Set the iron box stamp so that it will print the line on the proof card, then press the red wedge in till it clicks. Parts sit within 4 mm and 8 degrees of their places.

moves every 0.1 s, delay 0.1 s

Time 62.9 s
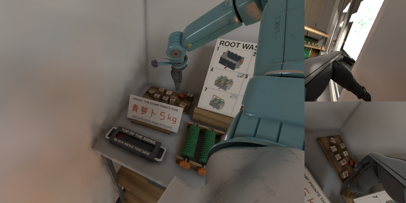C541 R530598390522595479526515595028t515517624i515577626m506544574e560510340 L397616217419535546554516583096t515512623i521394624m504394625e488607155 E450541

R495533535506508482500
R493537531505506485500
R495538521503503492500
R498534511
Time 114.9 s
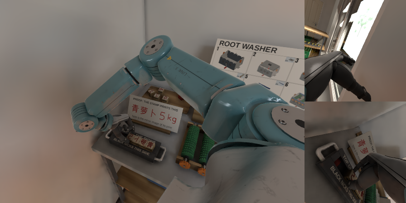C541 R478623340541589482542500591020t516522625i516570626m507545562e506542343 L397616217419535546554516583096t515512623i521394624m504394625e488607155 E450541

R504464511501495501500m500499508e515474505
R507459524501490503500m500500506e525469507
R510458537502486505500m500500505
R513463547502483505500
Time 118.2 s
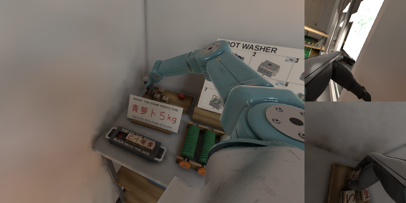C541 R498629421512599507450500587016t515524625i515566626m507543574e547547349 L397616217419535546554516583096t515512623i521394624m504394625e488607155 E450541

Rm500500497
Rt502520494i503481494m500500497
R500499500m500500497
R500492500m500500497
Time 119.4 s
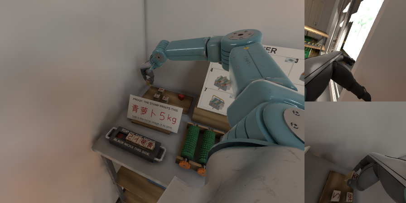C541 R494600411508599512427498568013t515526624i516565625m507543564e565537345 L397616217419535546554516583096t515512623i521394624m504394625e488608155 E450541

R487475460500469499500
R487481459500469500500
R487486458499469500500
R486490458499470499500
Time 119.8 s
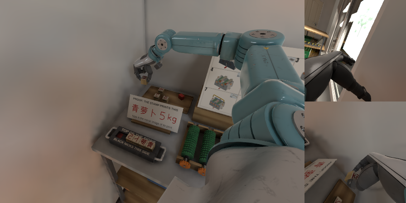C541 R490591397504599515407499535014t515526624i516565625m507544563e570537343 L397616217419535546554516583096t515512623i521394624m504394625e488607155 E450541

R486494458499470499500
R486498458499469500500
R487501458499469500500
R487504458499470500500
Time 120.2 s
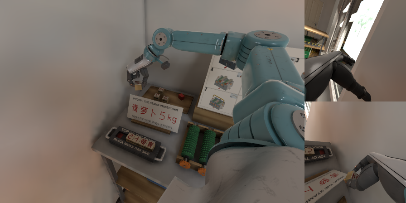C541 R483588377498599515401500487014t515526624i516565625m507544563e570537343 L397616217419535546554516583096t515512623i521394624m504394625e488607155 E450541

R486507459500470500500e489496506
R486511460500470500500
R487515461500470499500
R488523462499470499500
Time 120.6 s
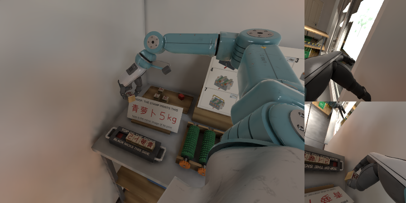C541 R477592360492599513416500446014t515526624i516565625m507544563e565537345 L397616217419535546554516583096t515512623i521394624m504394625e488607155 E450541

R488528464499470500500
R490536468500472500500
R491541474500476500500e471508507
R494540483500484500500t503519495m500501500
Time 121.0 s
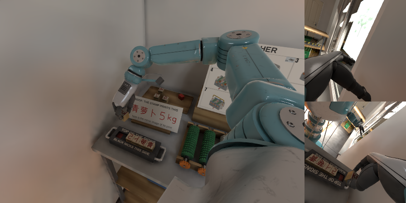C541 R473605345488599509445501416014t515526624i516565625m507544563e554540349 L397616217419535546554516583096t515512623i521394624m504394625e488607155 E450541

R497535492500492500500
R499528497500497500500
R500519499
R500510500
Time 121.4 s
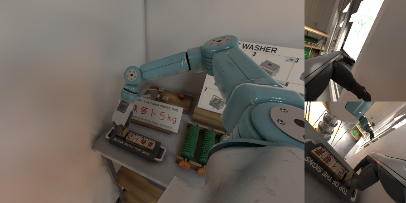C541 R471619342488599507456501410014t516526624i516565625m507545563e549544349 L397616217419535546554516583096t515512623i521394624m504394625e488607155 E450541

hold
hold
hold
R501500500
R503501500499500500500
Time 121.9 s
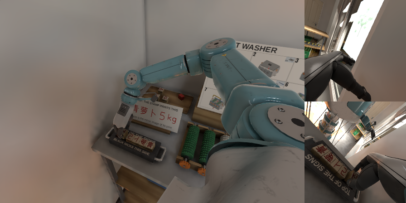C541 R471620342487599507455501411014t516526624i516565625m507545563e549545349 L397616217419535546554516583096t515512623i521394624m504394625e488607155 E450541

R503503500
R502505501
R500506500
R500506500
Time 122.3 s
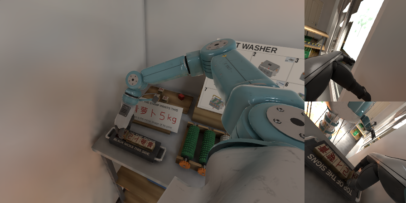C541 R472622342487599506455500411014t516526624i516565625m507545563e549545349 L397616217419535546554516583096t515512623i521394624m504394625e488607155 E450541

R500506500
R501506500
R501504500
R502503499
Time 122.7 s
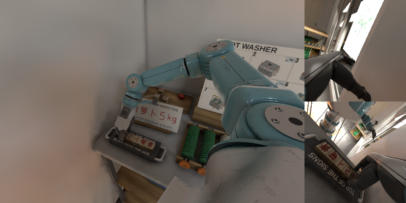C541 R472624342487599506455500411014t516526624i516565625m507545563e549546349 L397616217419535546554516583096t515512623i521394624m504394625e488607155 E450541

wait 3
R501501500t501511498i501489497
Rt500501500i500499500
Rt500499500i500501500
R500499500t500499500i500502500
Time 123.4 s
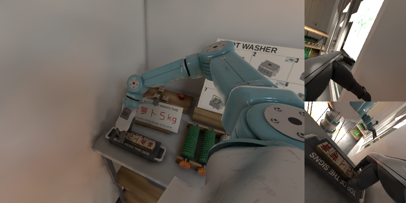C541 R473625341487599506455500411016t516525625i516567626m507545563e549547349 L397616217419535546554516583096t515512623i521394624m504394625e488607155 E450541

R500498500t500498500i500502500
R500496500t500498500i500502500
R500491500t500492500i500508500m500499504
R500483500t500493500i500508500m500499506
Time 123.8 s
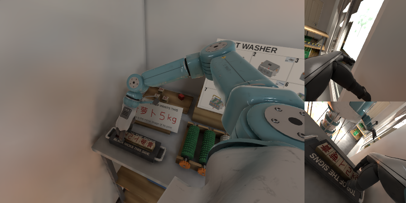C541 R473623341487599506455500411021t516522625i516570626m507545563e550546349 L397616217419535546554516583096t515512623i521394624m504394625e488607155 E450541

R502472502501502500500i499507500e509486499
R506462505501505500500t499498500m499500506e518483497
R514455513501514502500m499500505e535485492
R523453522502523503500m500499505
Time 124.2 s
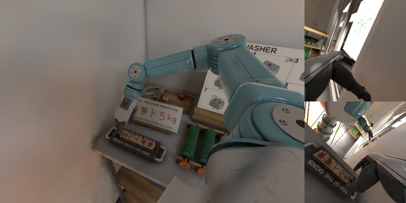C541 R475611343487599508450501413029t515517625i515577626m506544570e554542349 L397616217419535546554516583096t515512623i521394624m504394625e488607155 E450541

R531458530503529504500
R534467534503531504500
R536476536503531503500
R537483537504531502500
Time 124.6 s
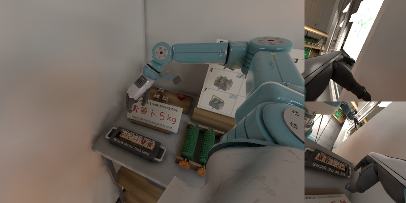C541 R487595356487598518419500441029t515516625i515577626m507543574e575540341 L397617217419535546554516583096t515512623i521394624m504394625e487607155 E450541

R537488538505532502500e533512474
R537492539505532502500e528512477
R537497539505532501500e521511480
R538501539505532500500e517508483
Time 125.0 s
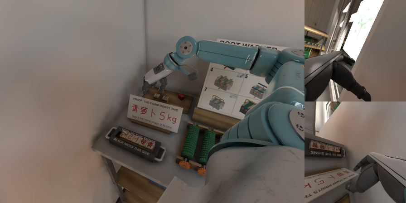C541 R504590373495596528401500484029t515516625i515577626m507543574e589544331 L397616217419535546554516583096t515512623i521394624m504394625e488607155 E450541

R538505539505532500500e513505486
R537508540505531500500e509502490
R536512540505531499500e504501495
R536517539505532498500e499501500
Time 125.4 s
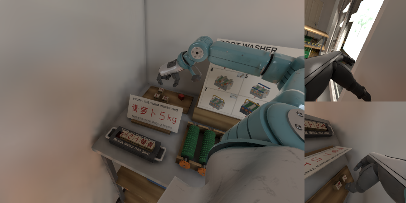C541 R520592390509594534404499529029t515516625i515577626m507543574e595547324 L397616217419535546554516583096t515512623i521394624m504394625e488607155 E450541

R535524539505532497500e495500505
R533530538505532497500
R528537533504529497500
R523541528503526497500
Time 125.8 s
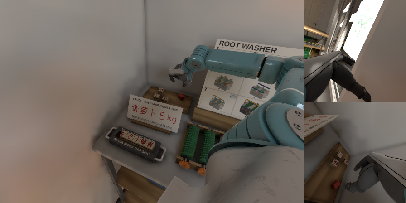C541 R537605407530591530431499572029t515516625i515577626m507543574e592546328 L397616217419535546554516583096t515512623i521394624m504394625e488607155 E450541

R517541520502519497500
R510538513502512497500
R505530506501506498500
R501521502
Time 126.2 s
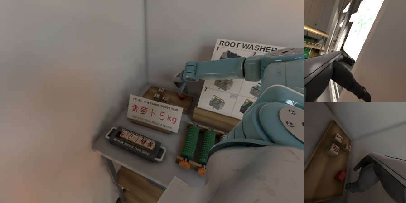C541 R542620413539589525447499585029t515516625i515577626m507543574e584545335 L397616217419535546554516583096t515512623i521394624m504394625e488607155 E450541

R500511500
hold
R500501500
hold
R500502500t500503500i500496500
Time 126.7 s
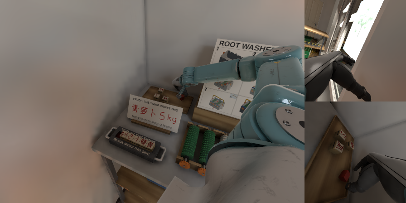C541 R543623413539589525447499585029t515516625i515577626m507543574e583545336 L397616217419535546554516583096t515512623i521394624m504394625e488607155 E450541

R499508500499497501500t500506500i500494500
R499514500499494501500i500494500
R500515500499495500500t500505500i500493500
R500512500t500505500i500493500
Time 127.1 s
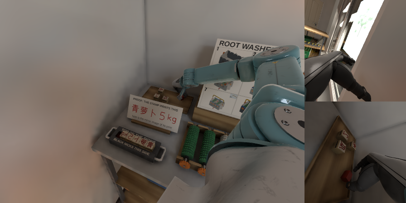C541 R542627413537589526443500582021t515521625i515571626m507543574e581545337 L397616217419535546554516583096t515512623i521394624m504394625e488607155 E450541

R500507500t500505500i500493500
Rt500505500i500493500
Rt500503499i500495499
Rt501511497i502488496m500500498
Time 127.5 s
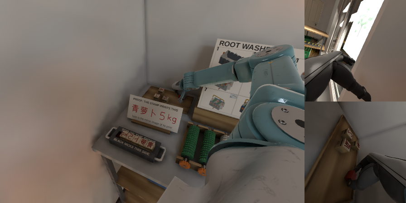C541 R542629413537589526442500582015t515524625i515566626m507543574e580545337 L397616217419535546554516583096t515512623i521394624m504394625e488607155 E450541

Rt502518495i503481493m500500497
Rt502521494i503480493
Rt502521494m500500497
Rm500500497
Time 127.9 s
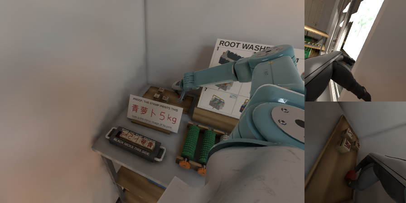C541 R542629413537589526442500582014t515525624i515564625m507543571e580545337 L397616217419535546554516583096t515512623i521394624m504394625e488607155 E450541

R500499500m500500497
R500491500m500500497
R499481500501500501500
R499470498m500500497
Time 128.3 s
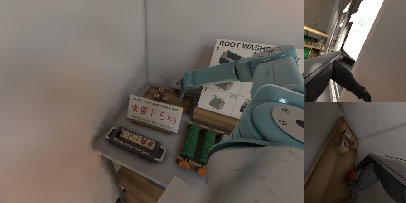C541 R542627413536589526442500582014t515525624i515564625m507544568e581545337 L397616217419535546554516583096t515512623i521394624m504394625e488607155 E450541

R496461495500497500500
R488453488500488499500m500500497
R479450479500479500500
R470453471500473500500
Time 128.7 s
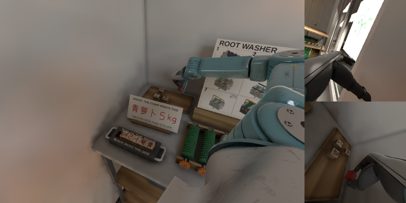C541 R537607408531589532430499571014t515525624i515564625m507544564e591545329 L397616217419535546554516583096t515512623i521394624m504394625e488607155 E450541

R464460466500470500500m500501498
R460469462500468499500
R459476460500467499500
R458482460500467500500
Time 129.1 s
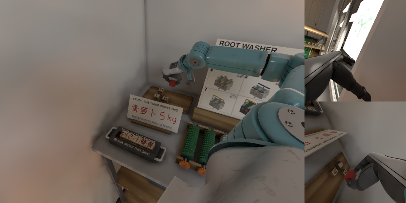C541 R521593393515589543406500534014t515525624i515564625m507545563e595544325 L397616217419535546554516583096t515512623i521394624m504394625e488607155 E450541

R456487460499467500500
R455492460499467500500
R455496460499467500500
R456500460499468500500
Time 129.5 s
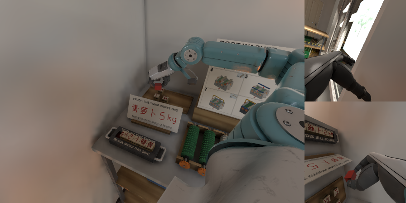C541 R502589377494589545401500487014t515525624i515564625m507545562e592543328 L397616217419535546554516583096t515512623i521394624m504394625e488607155 E450541

R456504460500468500500
R457509462500467500500
R458514463500467500500
R458521464499467500500
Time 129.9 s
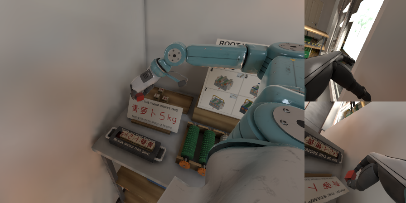C541 R485591362477589539415500448014t515525624i515564625m507545562e584542335 L397616217419535546554516583096t515512623i521394624m504394625e488607155 E450541

R460528466500468500500e458499524
R466535471500471500500
R473540477500475500500
R482542484500483500500
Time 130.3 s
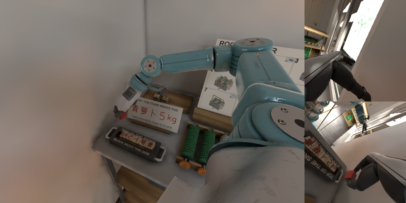C541 R468606347462589523448500414014t515525624i515564625m507545562e563543346 L397616217419535546554516583096t515512623i521394624m504394625e488607155 E450541

R490537491500490500500
R496528497
R499520500
R500511500
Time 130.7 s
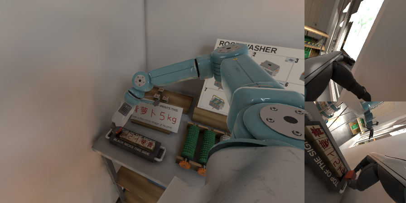C541 R464618345460589520456500410014t515525624i515564625m507545562e557548348 L397616217419535546554516583096t515512623i521394624m504394625e488607155 E450541

hold
R500500500
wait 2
R501502500
R502505500500499500500
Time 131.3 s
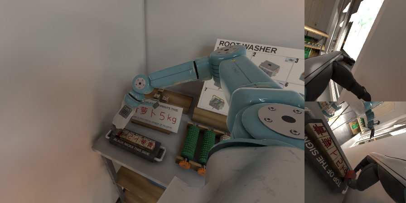C541 R465620345460589520456500410014t515525624i515564625m507545562e556549348 L397616217419535546554516583096t515512623i521394624m504394625e488607155 E450541

R502506500
R502506499
R501506499
R501506499
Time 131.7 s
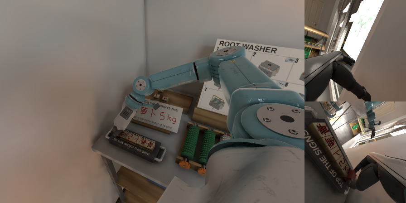C541 R465622345460589520457500410014t515525624i515564625m507545562e556550347 L397616217419535546554516583096t515512623i521394624m504394625e488607155 E450541

R500505500
R500506500
R500506500
R500506500
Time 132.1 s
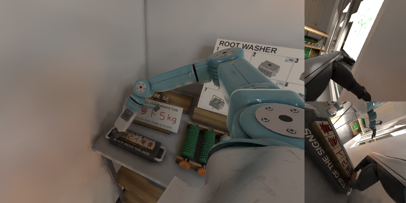C541 R465624345460589520457500410014t515525624i515564625m507545562e556551347 L397616217419535546554516583096t515512623i521394624m504394625e488607155 E450541

R500505501e497499501
hold
hold
Rt501519495i503481494
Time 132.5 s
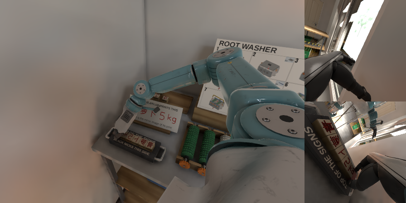C541 R465626345459589520457500410014t515525624i515564625m507545562e555550348 L397616217419535546554516583096t515512623i521394624m504394625e488607155 E450541

R501503501t501509498i502491498
Rt500499500i500501500
hold
R500502500t500498500i500502500
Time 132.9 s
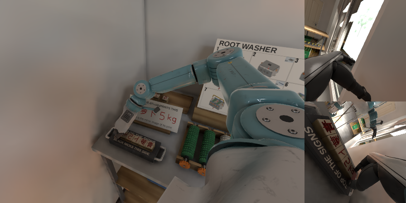C541 R465626345459589520457500410016t515524624i515566625m507545562e555550348 L397616217419535546554516583096t515512623i521394624m504394625e488607155 E450541

Rt500498500i500502500
R500500500t500497500i500503500
R501496500t501492500i500511500m500499505
R500491500i501512500m500499506
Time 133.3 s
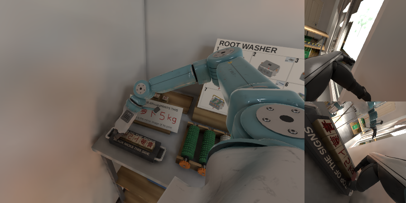C541 R465626345460589520457500410019t514522624i515568625m507545562e555550348 L397616217419535546554516583096t515512623i521394624m504394625e488607155 E450541

R500487501498503500500t500497500i500508500m499501507
R500487501494506499500i500501500m499500506
R499490501491510498500m499500506
R499493502488513497500t500501500m500499504
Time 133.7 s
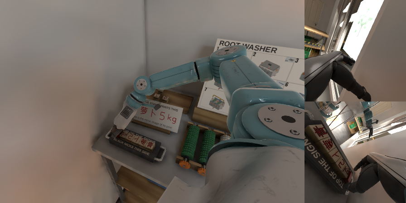C541 R466620345462591516450495414028t515517624i515576625m506544572e557549347 L397616217419535546554516583096t515512623i521394624m504394625e488607155 E450541

R499494503484517496500
R499493503482519496500m500500501
R499493503482520496500
R499494503483519496500
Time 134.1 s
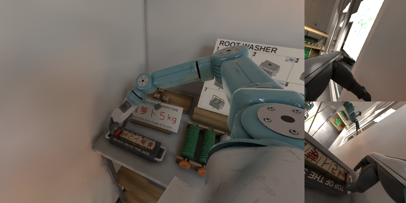C541 R465618345469595504431481430027t515518624i515576625m506543574e558549347 L397616217419535546554516583096t515512623i521394624m504394625e488607155 E450541

R500495503485516496500
R500496502487513497500e501497500
R500498502491510498500
R500500501494507499500
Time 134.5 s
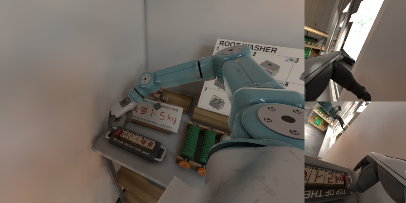C541 R465616346474596490416472454027t515518624i515576625m506543574e559548347 L397616217419535546554516583096t515512623i521394624m504394625e488607155 E450541

R500501500497504499500
hold
hold
hold
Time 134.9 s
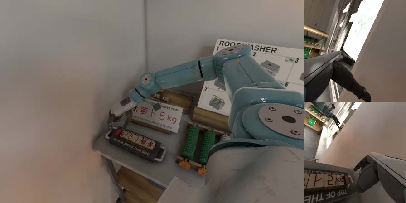C541 R465616346474596488414472458027t515518624i515576625m506543574e559548347 L397616217419535546554516583096t515512623i521394624m504394625e488607155 E450541

Rt505502501i500504500m500500501
Rt529517498i500519498m500500514
Rt549538486i504544490m498529546
Rt549558468i508555479m497582545
Rt522566456i509548474m499603517
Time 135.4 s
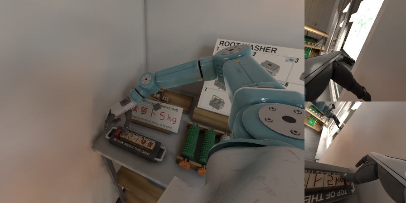C541 R465616346474596488414472457028t562549614i518616618m504567619e559548347 L397616217419535546554516583096t515512623i521394624m504394625e488607155 E450541

Rt494556459i508526481m501581488
Rt489531476i505510490
Rt492510492i502499501m500508493
Rt498492507i495477519m499480511
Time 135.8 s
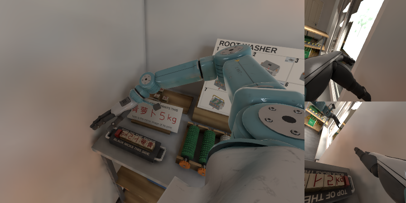C541 R465616346474596488414472457028t562601574i526641599m505647608e559548347 L397616217419535546554516583096t515512623i521394624m504394625e488607155 E450541

Rt493478514i491444529m499433515
Rt481465513i492419523m501403483
Rt469457502i497430509m502420458
Rt470463493i500459499m502460456
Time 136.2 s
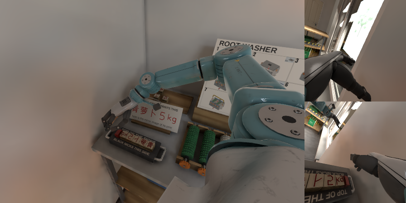C541 R465616346474596488414472457000t549577589i516579629m504564613e559548347 L397616217419535546554516583096t515512623i521394624m504394625e488607155 E450541

Rt479475494i500486498m501491477
Rt490489496i500497499m501497492
Rt495497497i500497499m500499494
R499502501t497497498i500495499m500500496
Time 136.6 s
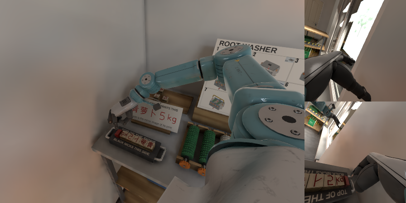C541 R465616346474596488414472457000t523547582i517552626m506543577e559548347 L397616217419535546554516583096t515512623i521394624m504394625e488607155 E450541

R498507501
R497510501
R497511501
R498510501
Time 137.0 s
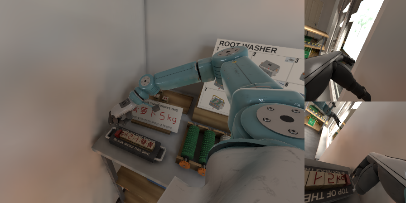C541 R464620346474596488414472457000t521544581i517547624m506543574e558550347 L397616217419535546554516583096t515512623i521394624m504394625e488607155 E450541

R500508500
R502506500
R502503499
R503502499
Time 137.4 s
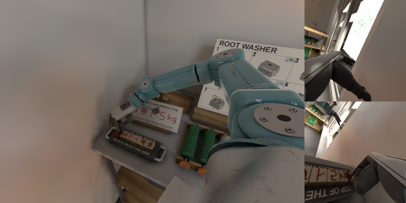C541 R465622346474596488414472457000t521544581i517546624m506543574e557551347 L397616217419535546554516583096t515512623i521394624m504394625e488607155 E450541

R503502499
R503502499i500502501
hold
hold
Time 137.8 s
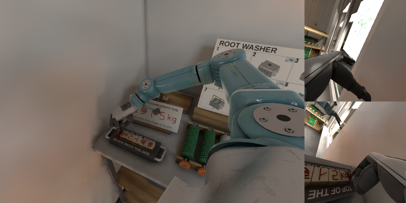C541 R465622346474596488414471458000t521544581i517548625m506543574e558551347 L397616217419535546554516583096t515512623i521394624m504394625e488607155 E450541

hold
R502503498
hold
R503504498i500499500
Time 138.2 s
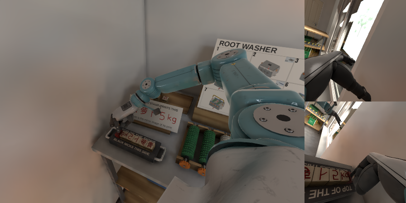C541 R466622346474596488414471458000t521544581i517549625m506543574e558551347 L397616217419535546554516583096t515512623i521394624m504394625e488607155 E450541

R503504498
R503503498i500498499
R502502499
hold
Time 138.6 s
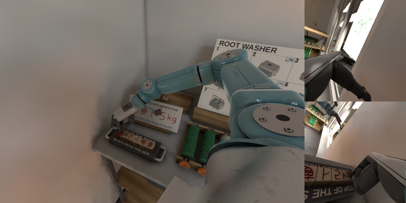C541 R467623346474596488414471458000t521544581i517547624m506543574e559551347 L397616217419535546554516583096t515512623i521394624m504394625e488607155 E450541

R501502499
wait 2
R501499500
R500497500
R497496501
R496497502
